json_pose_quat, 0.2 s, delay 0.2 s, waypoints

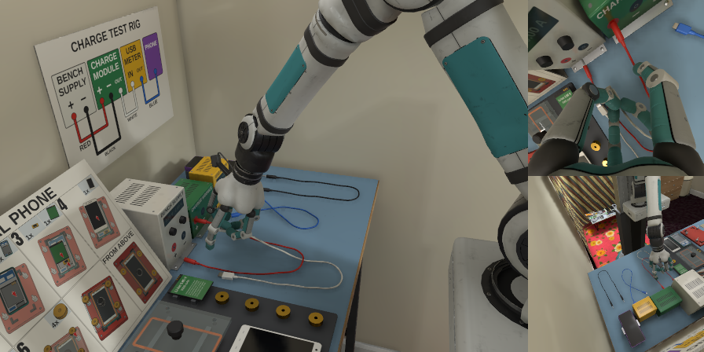R 625 -186 68, 35 3 -94, -94 -7 -35, 2, tips 0 -2 129, 51 -17 153, 10 8 132, -10 8 132, -51 -17 153. Base. Camera 272 520 647, 30 -81 -50, -94 -33 -4
{"arm": {"position": [0.625, -0.186, 0.068], "rotation": [0.130, -0.722, 0.669, -0.119], "gripper": 0.002, "thumb": [0.000, -0.002, 0.129], "index": [0.051, -0.017, 0.153], "middle": [0.010, 0.008, 0.132], "ring": [-0.010, 0.008, 0.132], "little": [-0.051, -0.017, 0.153]}, "base": [0.000, 0.000, 0.000]}

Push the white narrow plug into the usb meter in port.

{"arm": {"position": [0.626, -0.188, 0.071], "gripper": 0.000, "thumb": [0.000, 0.002, 0.126], "index": [0.039, -0.013, 0.152], "middle": [0.004, 0.004, 0.127], "ring": [-0.003, 0.003, 0.126], "little": [-0.039, -0.013, 0.153]}, "base": [0.001, 0.000, 0.000]}
